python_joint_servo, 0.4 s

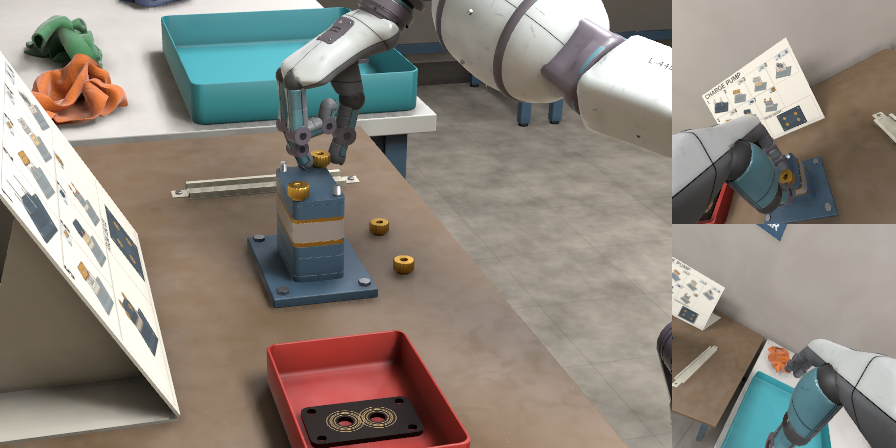R joints 29 106 -4 127 85 -58 42, 545 -430 444, 0 0 -100, 100 0 0, 119, tips 21 -14 152, 30 130 154, 6 130 155. L joints 62 35 -58 112 20 -98 76, 690 119 134, 0 1 -100, -93 -37 0, 8, tips 21 -36 153, 24 -76 155, 9 -54 88. Torso joints 524. Camera 837 1342 585, -12 -91 -40, -99 13 1
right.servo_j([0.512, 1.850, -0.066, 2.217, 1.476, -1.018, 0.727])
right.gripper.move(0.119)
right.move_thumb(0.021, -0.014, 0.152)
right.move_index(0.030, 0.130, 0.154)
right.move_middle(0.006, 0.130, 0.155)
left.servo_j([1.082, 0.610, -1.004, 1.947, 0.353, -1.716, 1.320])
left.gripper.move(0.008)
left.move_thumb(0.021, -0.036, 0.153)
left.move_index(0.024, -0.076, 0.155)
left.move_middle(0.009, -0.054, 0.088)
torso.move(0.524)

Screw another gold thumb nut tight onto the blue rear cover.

right.servo_j([0.511, 1.851, -0.064, 2.217, 1.476, -1.018, 0.726])
left.servo_j([1.135, 0.778, -1.038, 1.929, 0.723, -1.197, 0.650])
left.gripper.move(0.000)
left.move_thumb(0.023, -0.053, 0.149)
left.move_index(0.027, -0.060, 0.150)
left.move_middle(0.009, -0.054, 0.081)
